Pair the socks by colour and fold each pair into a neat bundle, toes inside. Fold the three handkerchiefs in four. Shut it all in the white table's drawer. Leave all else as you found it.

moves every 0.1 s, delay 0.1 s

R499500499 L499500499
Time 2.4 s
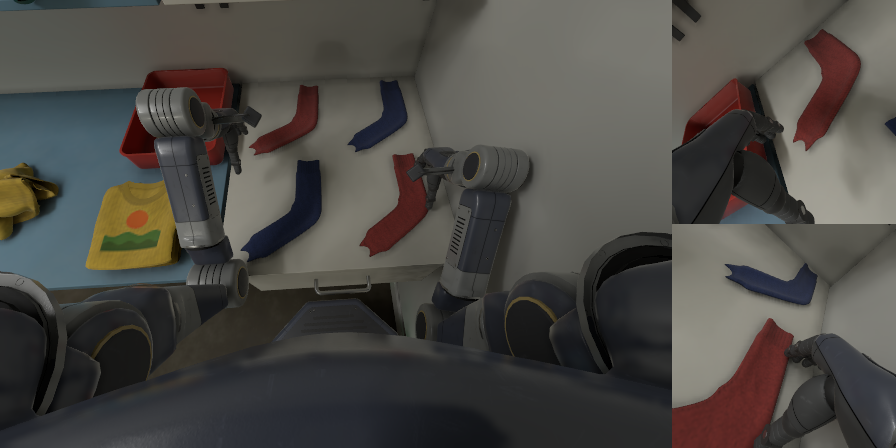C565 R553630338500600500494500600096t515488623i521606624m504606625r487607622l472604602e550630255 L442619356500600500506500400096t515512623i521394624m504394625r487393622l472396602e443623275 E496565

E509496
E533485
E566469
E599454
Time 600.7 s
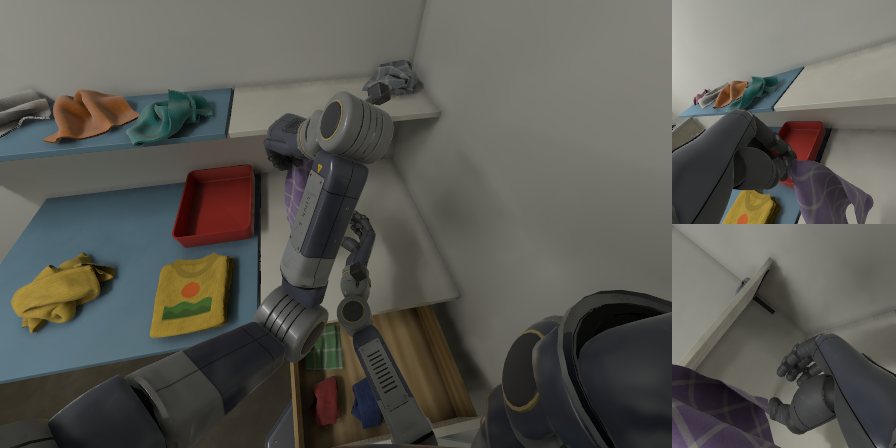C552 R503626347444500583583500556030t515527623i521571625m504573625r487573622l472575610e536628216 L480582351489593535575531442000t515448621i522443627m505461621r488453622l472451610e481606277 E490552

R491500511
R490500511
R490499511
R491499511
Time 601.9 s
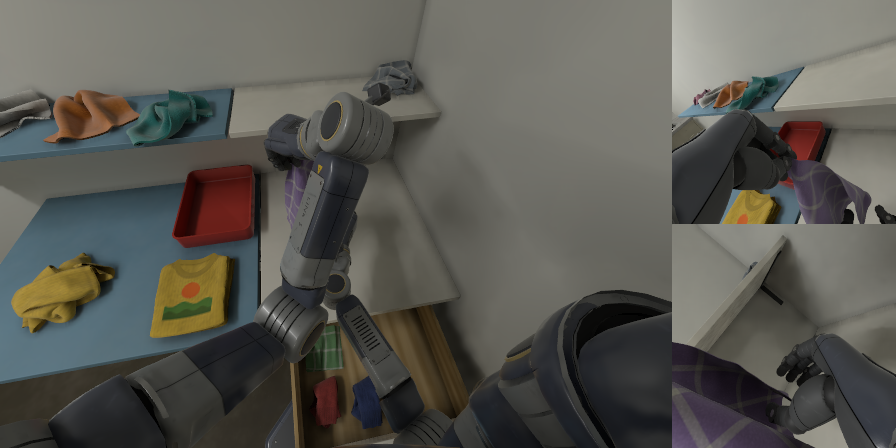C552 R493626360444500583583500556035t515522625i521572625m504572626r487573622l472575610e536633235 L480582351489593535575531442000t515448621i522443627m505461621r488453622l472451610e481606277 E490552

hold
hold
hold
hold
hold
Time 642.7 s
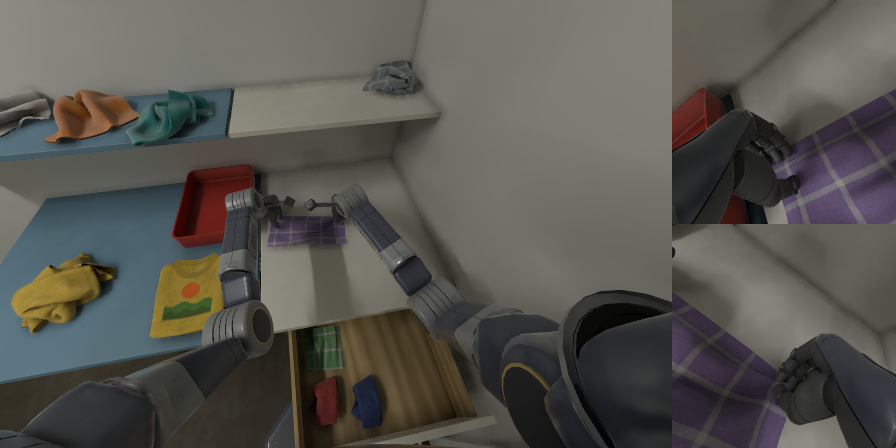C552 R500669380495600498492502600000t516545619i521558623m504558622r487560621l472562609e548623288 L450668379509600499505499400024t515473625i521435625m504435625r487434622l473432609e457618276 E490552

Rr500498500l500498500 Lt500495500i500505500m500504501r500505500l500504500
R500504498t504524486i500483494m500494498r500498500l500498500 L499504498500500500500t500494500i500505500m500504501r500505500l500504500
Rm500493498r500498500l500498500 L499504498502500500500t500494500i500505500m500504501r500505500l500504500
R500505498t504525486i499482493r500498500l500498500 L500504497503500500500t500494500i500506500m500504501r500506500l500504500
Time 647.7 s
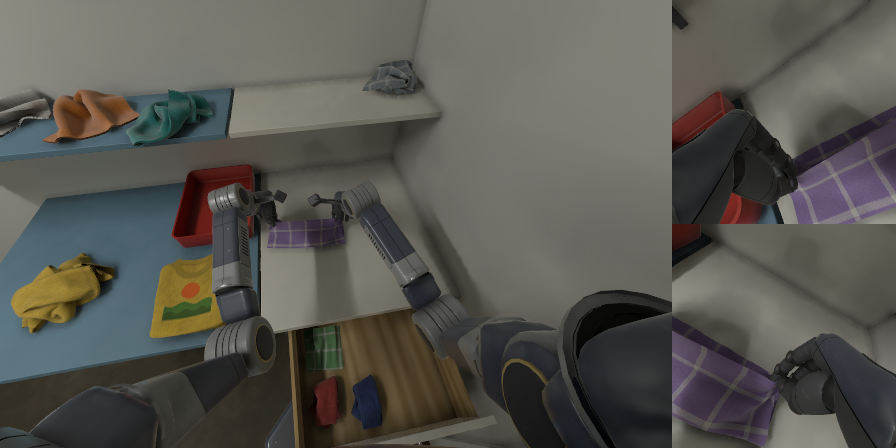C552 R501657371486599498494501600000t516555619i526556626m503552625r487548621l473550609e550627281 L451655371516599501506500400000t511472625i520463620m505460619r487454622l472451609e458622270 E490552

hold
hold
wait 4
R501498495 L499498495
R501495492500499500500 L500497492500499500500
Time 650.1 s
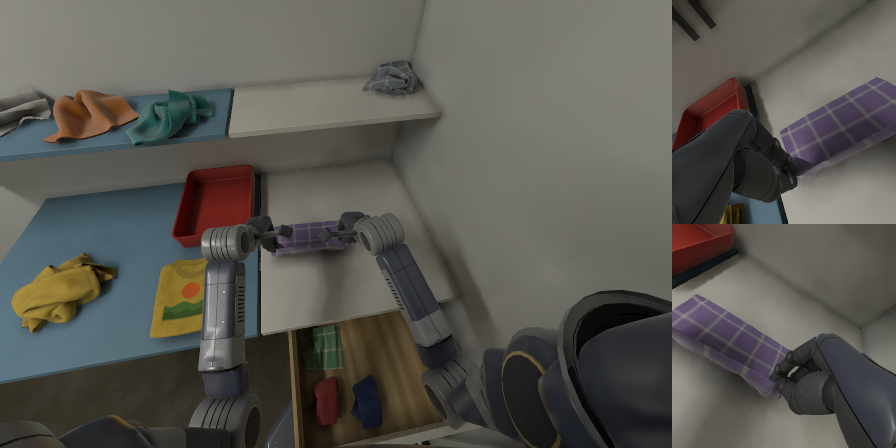C552 R506650346486599503486495599000t516555619i526556626m503552625r487548621l473550609e552635257 L456649344515599508514505401000t511470626i520462621m504459620r487454622l472451609e455634243 E490552

R503502483501499500500 L502503480501499500500
R503502484501499500500 L502503481501499500500
R503503485501499500500 L501503482
R502503486501499500500 L501503484501499500500
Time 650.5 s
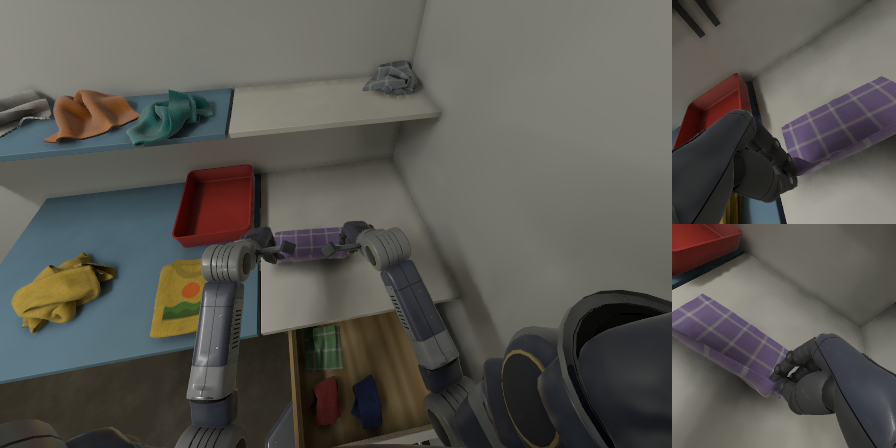C552 R507651339485599505483493598000t516555619i526556626m503552625r487548621l473550609e551635247 L458650335514598510516508402000t511470626i520462621m504459620r487454622l472451609e450635233 E490552

R502502488 L501503487
R502502491501499500500 L500503489
R501502495
hold
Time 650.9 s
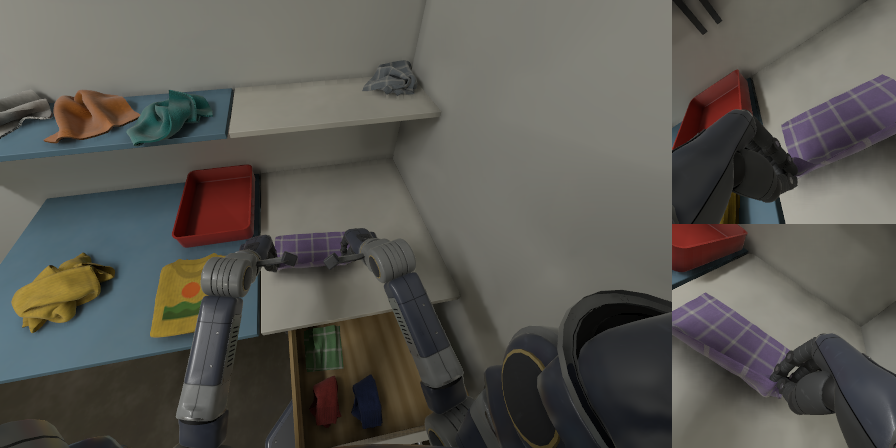C552 R508652334485599505482492598000t516555619i526556626m503552625r487548621l473550609e550635240 L458651330514598511517508402000t511470626i520462621m504459620r487454622l472451609e446635227 E490552

hold
R500500501501501500500 L498501501
R499500503 L498501504501501501500
R499501504502501500500 L497501507502502501500
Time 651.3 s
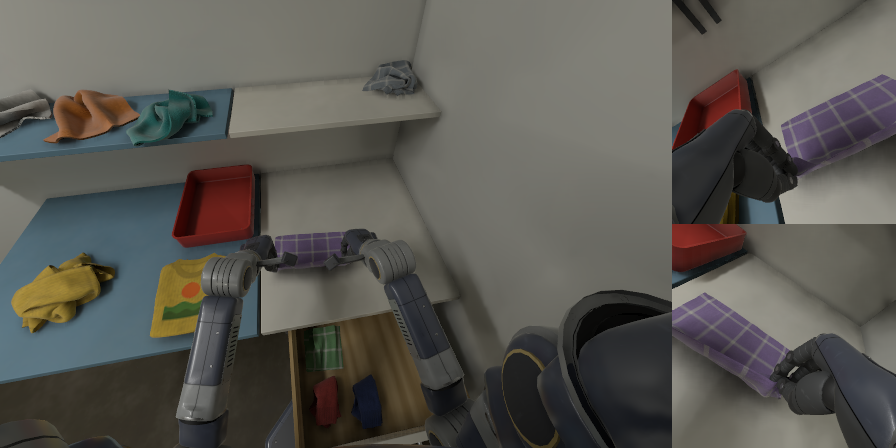C552 R508652334485599506483491598000t516555619i526556626m503552625r487548621l473550609e550635239 L458651330514598511517508402000t511470626i520462621m504459620r487454622l472451609e446635227 E490552

R499501506502502500500 L497501509502502500500
R499502507502502500500 L497502510502502500500
R499502507503502500500 L497503510503502501500
R499503507503503500500 L497503510503502500500
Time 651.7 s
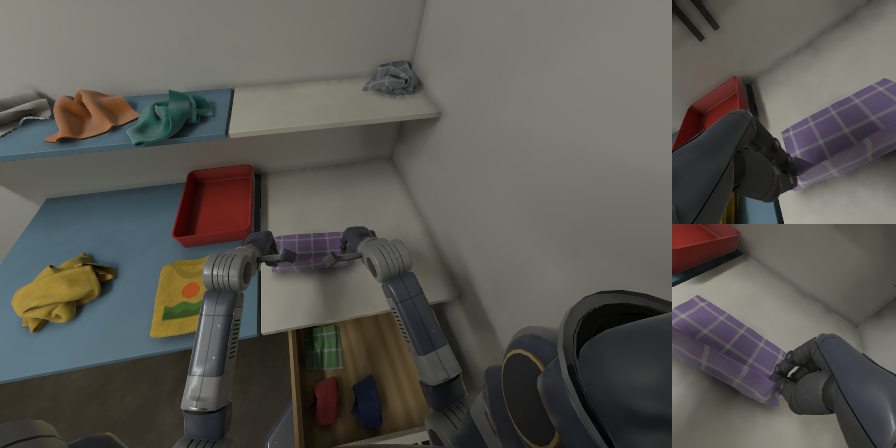C552 R508653338485598509485489598000t516555619i526556626m503552625r487548621l473550609e550635241 L458652335514598514514512402000t511470626i520462621m504459620r487454622l472451609e448635229 E490552

R498504507503503500500 L497503511503502500500
R499504508503502500500 L497504511503502501500
R499504508503501500500 L497505511503502500500
R499505507503502500500 L498505510503502500500
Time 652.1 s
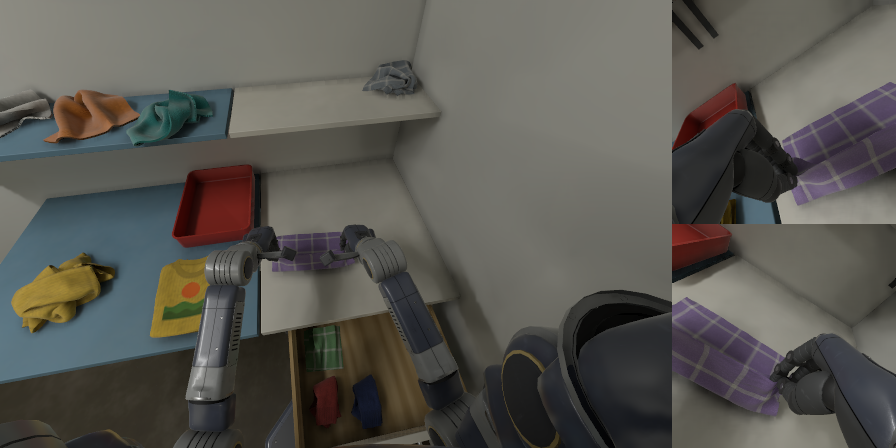C552 R507655341485598513489485598000t516555619i526556626m503552625r487548621l473550609e550635241 L458654340513598517511516402000t511470626i520462621m504459620r487454622l472451609e449635232 E490552

R499506507504502500500 L498505510503501500500
R499506507504502501500 L497506510503501500500
R499506508503502501500 L497506510504502501500
R499506508503501500500 L498506510504502501500
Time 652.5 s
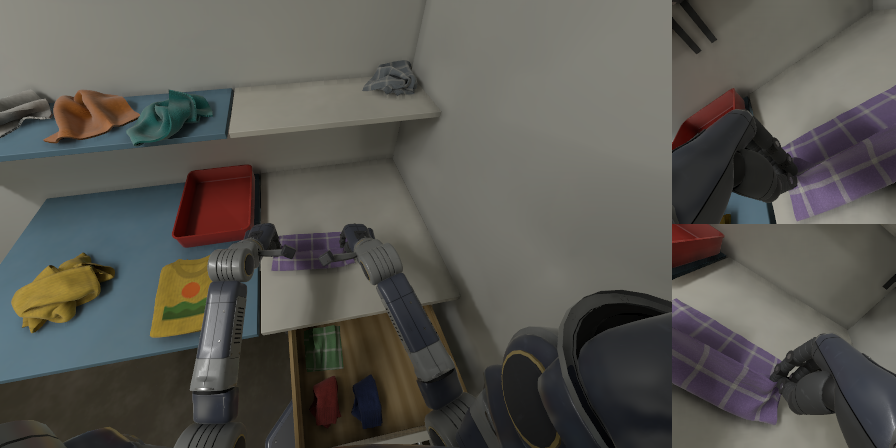C552 R507657345484597518492480598000t516555619i526556626m503552625r487548621l473550609e550635241 L457656345514597521508520402000t511470625i520462621m504459620r487454622l472451609e450635234 E490552

R499506508503501500500 L498506510503501500500
R499506508503501500500 L497506509503501500500
R499506508503501500500 L497506507
R499505506 L498505506502500500500
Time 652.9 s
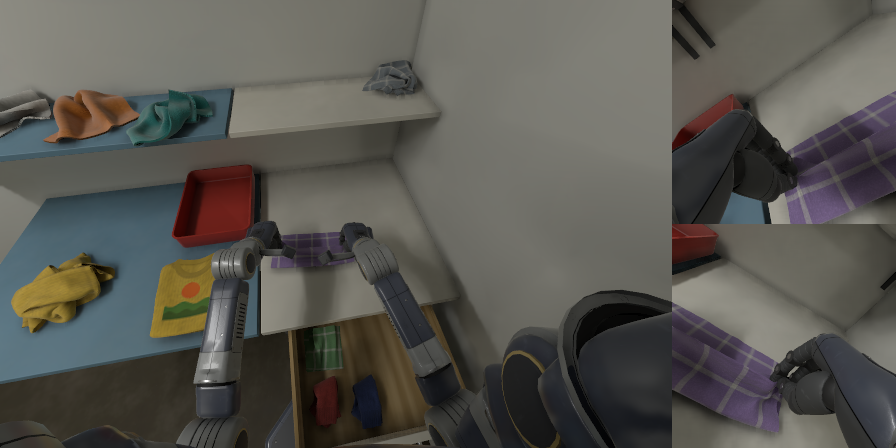C552 R507659348485596522493477597000t516555619i526556626m503552625r487548621l473550609e550635242 L457658349514596524506523403000t511470625i520462621m504459620r487454622l472451609e451635235 E490552

R500503504502500500500 L498503505502500500500
R500501502
hold
hold
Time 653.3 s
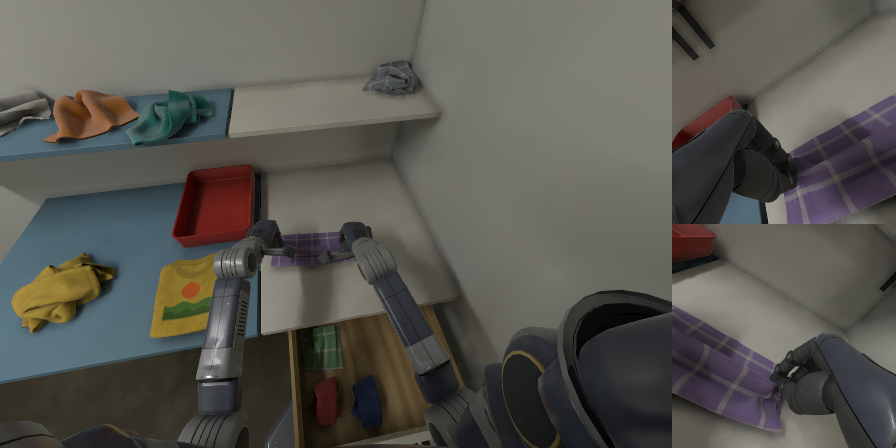C552 R506661350484596524493475596000t516555619i526556626m503552625r487548621l473550609e550635243 L457660351514596526506525403000t511470625i520462621m504459620r487454622l472451609e451635236 E490552

hold
R500500499502501500500 L498500499503500500500
R500501499504501500500 L498500498505500500500
R500501499507501501500 L498500498506499500500
R500501498508501501500 L498501498508499500500
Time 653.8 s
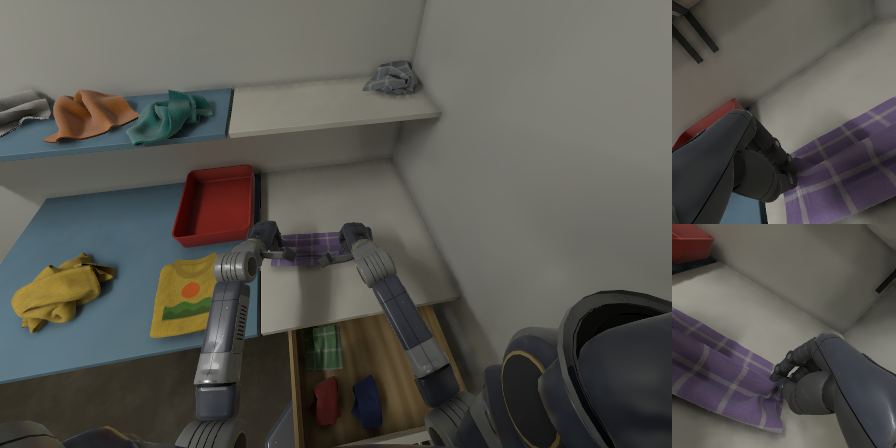C552 R506661350484595528494471595000t516555619i526556626m503552625r487548621l473550609e550635242 L457660351514594530507530405000t511470625i520462621m504459620r487454622l472451609e450635234 E490552

R500502498509501501500 L499501497509499500500
R501502499509501501500 L498500496509499500500
R501502498509501501500 L498500497509499500500
R500502498510501501500 L498501498510499500500
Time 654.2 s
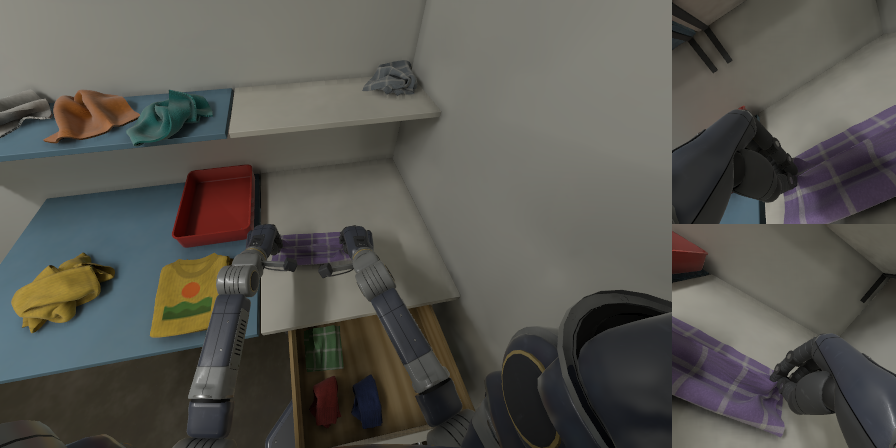C552 R506662351483591539496460592000t516555619i526556626m503552625r487548621l473550609e549635235 L457660351513590541508540409000t511470625i520462621m504459620r487454622l472451609e447635229 E490552

R500502498510501502500 L498501497510499500500
R500502498509501502500 L498501497509499499500
R501502499509502501500e489498491 L497501498509499500500
R500502499508501501500 L498502497509499500500
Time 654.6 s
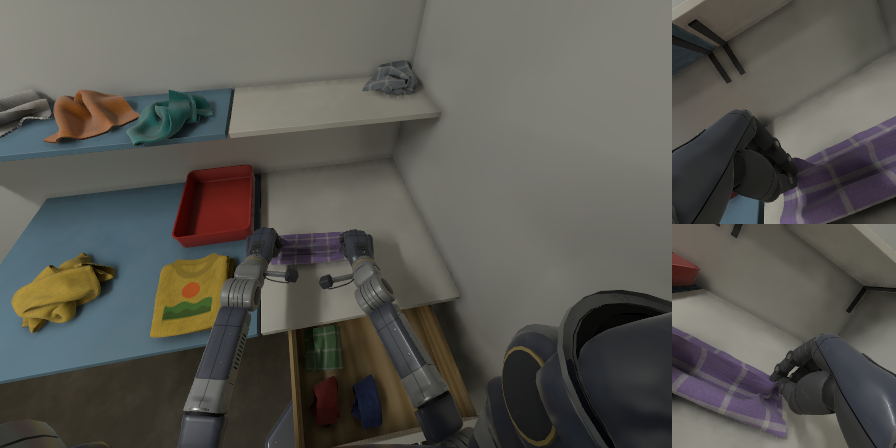C552 R506662351482584551498448585000t516555619i526556626m503552625r487548621l473550609e548633230 L457659351513584553510552415000t511470625i520462621m504459620r487454622l472451609e444635224 E490552

R500502498507501501500 L498501497507499500500
R500502498505501501500 L498501498505500500500
R499501499503500501500 L499501498
hold
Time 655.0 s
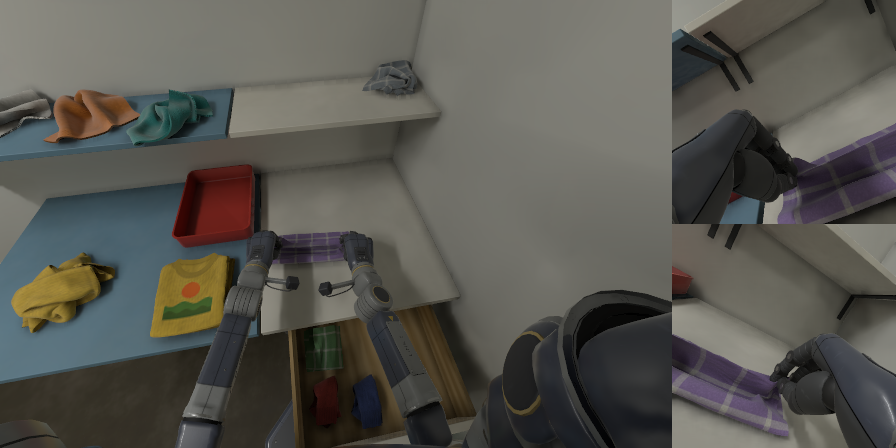C552 R506662351481578560500439579000t516555619i526556626m503552625r487548621l473550609e541632225 L457659351513577562510561422000t511470625i520462621m504459620r487454622l472451609e443635221 E490552

hold
hold
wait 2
R501503499499501499500 L499502499499499500500
R501505500497501498500 L499505499497499501500
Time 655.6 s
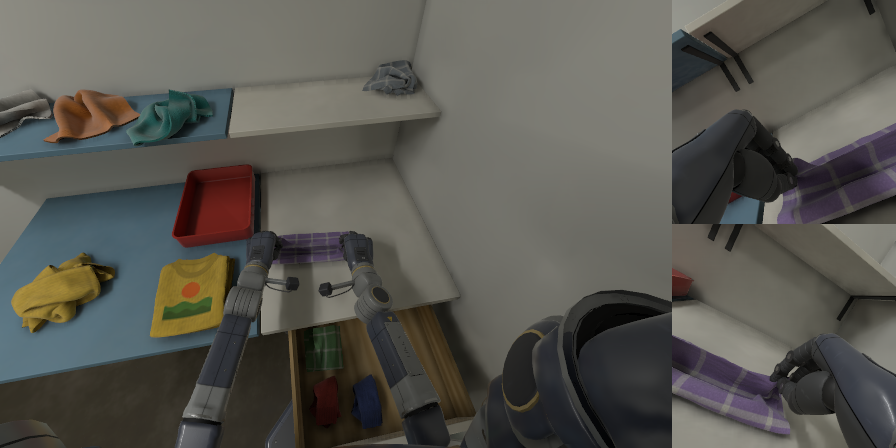C552 R506662351481577560500439579000t516555619i526556626m503552625r487548621l473550609e540632225 L457659351512577562510561422000t511470625i520462621m504459620r487454622l472451609e442635221 E490552

R500505500496501498500 L499506500496499501500
R500505500495502498500 L499506501495498501500
R500505501494501498500 L498506501494499501500
R499504501494500498500 L498505501493500501500
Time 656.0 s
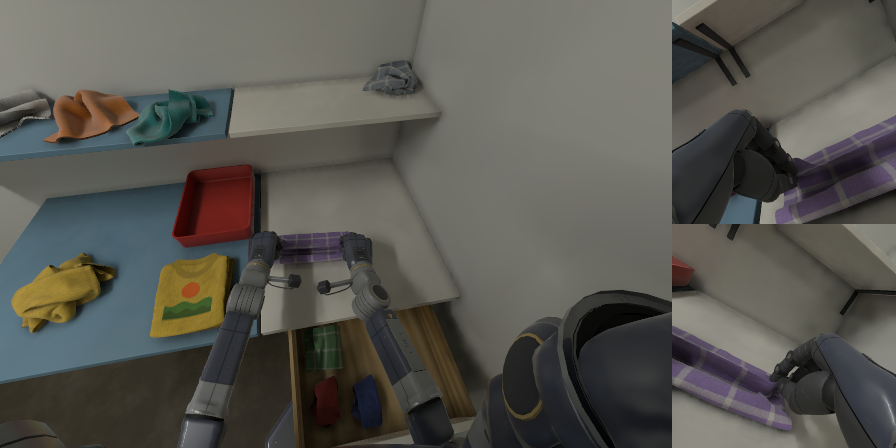C552 R506664351484581556500443582000t516555619i526557626m503552625r487548621l473550609e543633227 L457662351510581558511557418000t511470626i520462621m504459620r487454622l472451609e443635222 E490552

R500503501494500498500 L498504501494500501500
R500503501494500498500t504523485 L498503501494500500500
R499501501495500498500 L498502501495501500500
R499501501496500499500i494477489 L498501501496501500500
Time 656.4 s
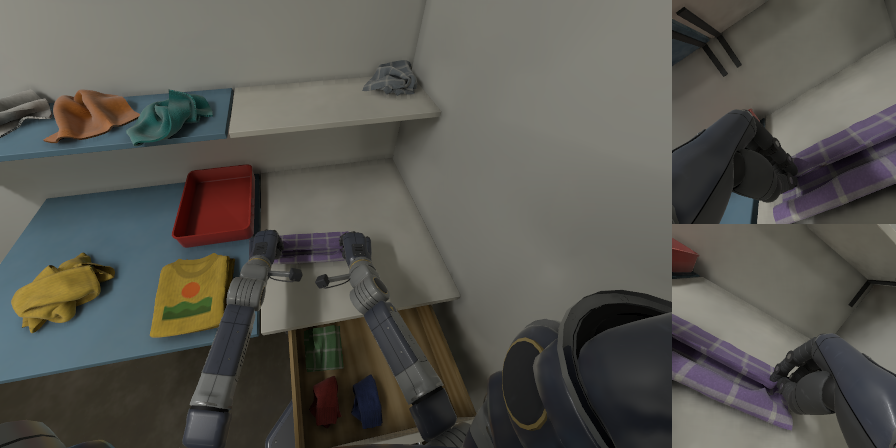C552 R506666351486586548499451587000t516555619i526557626m503552625r487548621l473550609e547634232 L457664352510586550511549413000t511470625i520462621m504459620r487454622l472451609e445635225 E490552

hold
R500500499499500499500i494476489m502488495r500499500l500499500
hold
Ri496475488
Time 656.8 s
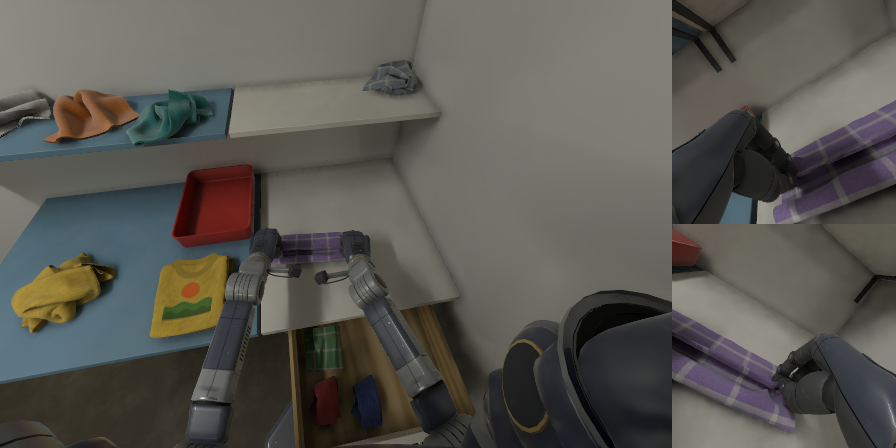C552 R506666351487588545498454589000t515555619i523558626m503552624r487548621l473550609e548634234 L457664352510588546510545412000t511470625i520462621m504459620r487454622l472451609e446635227 E490552

Rt504524484m502488494
R500500500t504523484i495476489 Lt504492499i500496501m500486506r500492500l500495500
R500499502t502512492i495483492m501495496r500505501l499505501 L498500499t505500498i501466505m500476505r499484500l500484501
R500498504t499488502i496499497m499507499r500511501l498512501 L498499500t506507498i501458502m502469504r500478500l500478501
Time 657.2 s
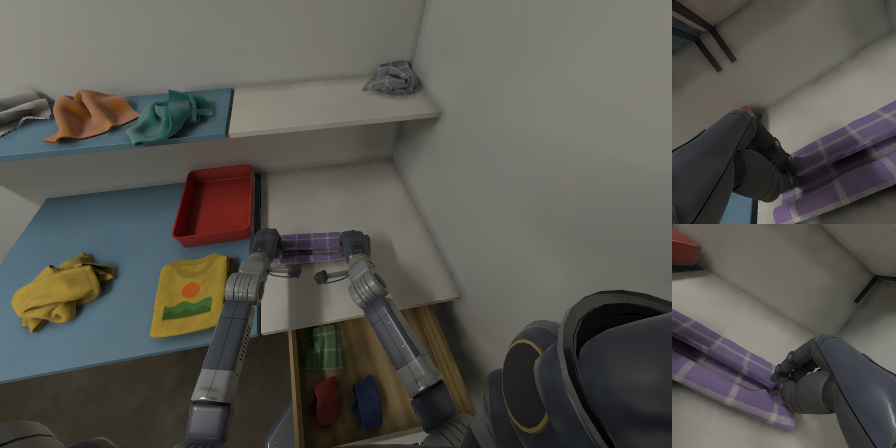C552 R506666352487589545498455589000t517555619i525557626m505553625r487547621l473549609e548634234 L457664352510588546510545412000t511469625i520461621m504457621r487452622l472450609e446635227 E490552

R499497504t498470506i498509499m499515500r499520500l499519501 L498499501t504510498i500463498m501483500l500484500
R498497504t498465507i498510498m500512500r500516500l501517500 L500499501t500508500i500490499m500492500r501490500l500491499
R498498504t499463507i498510499m501515501r501509499 L500499501i500505502m499500501l500497499
R499497504t500487501i499505500m500506501r501506500l501505499 Li501510503
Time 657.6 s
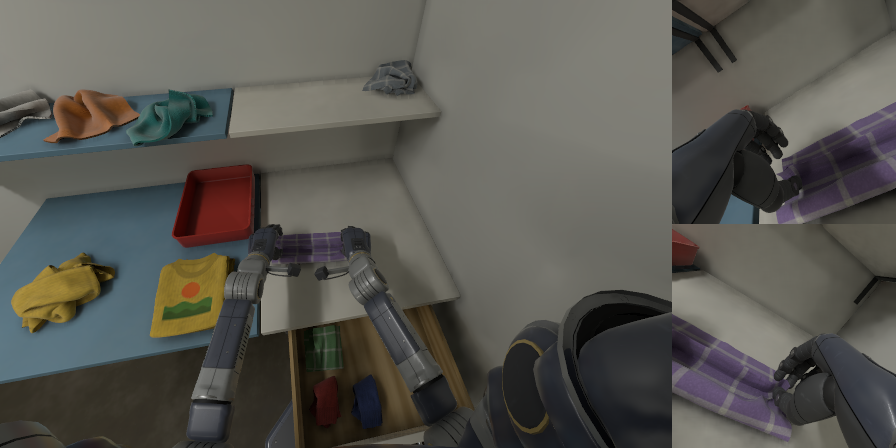C552 R506665354488589545498455589017t515534623i522566625m504565625r487565622l471567610e549635236 L456664353510588546510546412036t517476623i520420623m505429625r487431622l472430609e446635227 E490552

R499497504t500499500i500501500m500503501 L499499500m500501500
R499497504m500499500 L499499500t499499500
R499497504t500503500i500499500l500501500 L499499501i500501500
R499497503
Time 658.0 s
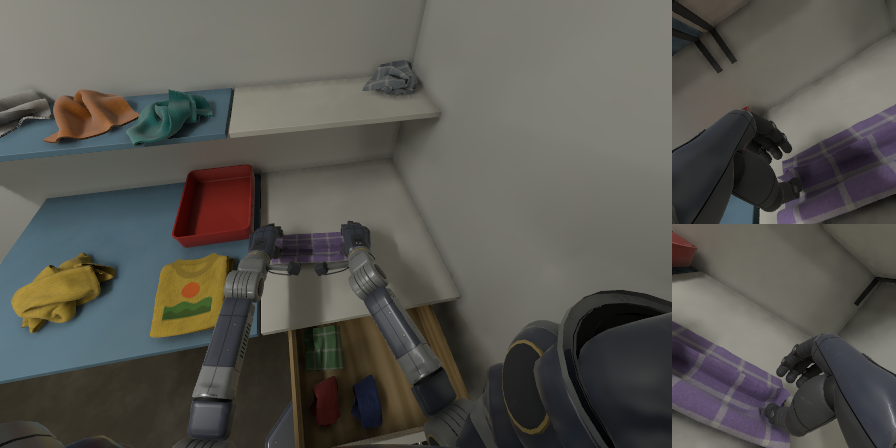C552 R506664356488589545498455589034t515522624i521570625m504571625r488571622l472572609e549635239 L456663354510588546510546412032t516477624i521430626m504430625r488429622l472428609e447635228 E490552

R499499501t500501500
L499500499
R499500499
hold
hold
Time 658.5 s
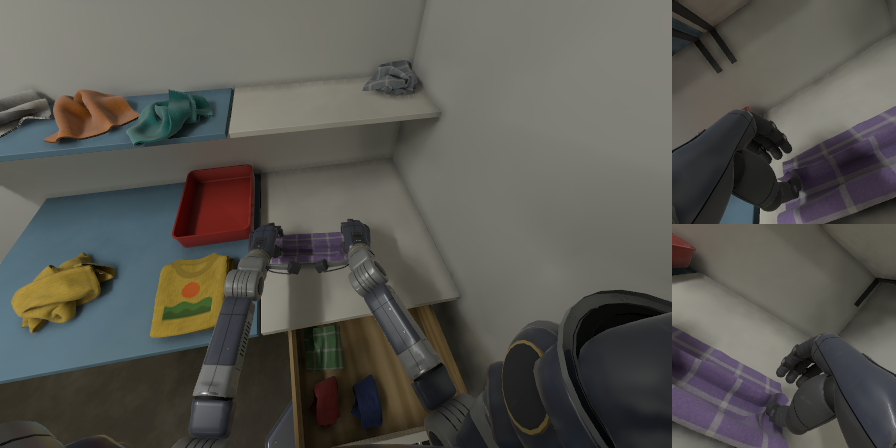C552 R506663357488589545498455589032t515523624i521570625m504570625r488571622l472572609e550635241 L456663354510588546510545412031t515476624i521430626m504430625r488429622l472428609e447635229 E490552

R500496499498500500500 L499497498498500500500
R500493498495500500500 L499493498495500500500
R499490497493499500500 L499490497493501500500
R499489497492498500500 L499489497492501500500
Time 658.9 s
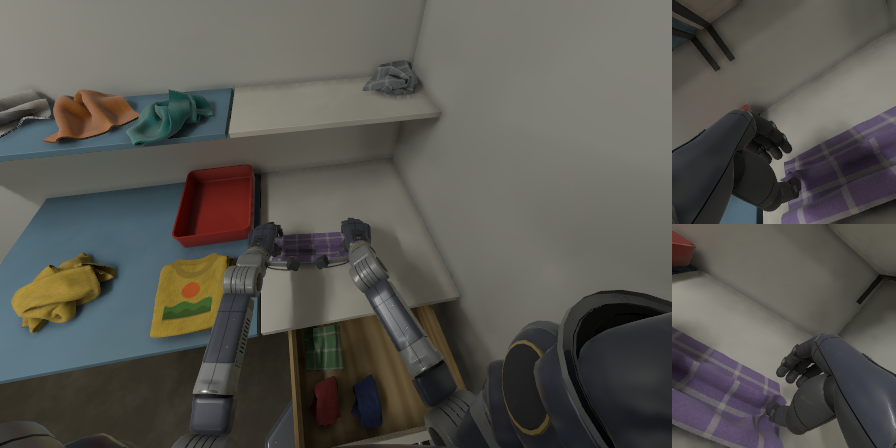C552 R507662357487591540498459591032t515524624i521570625m504570625r488571622l472572609e550635242 L456662354510590542510541409031t515476624i521430626m504430625r488429622l472428609e447635230 E490552

R499490496491497499500 L499489497490501500500
R500490497490498499500 L499490497489501499500e513497521
R500491497489499500500 L499491497490501499500
R499493497489499500500 L501493498490501499500
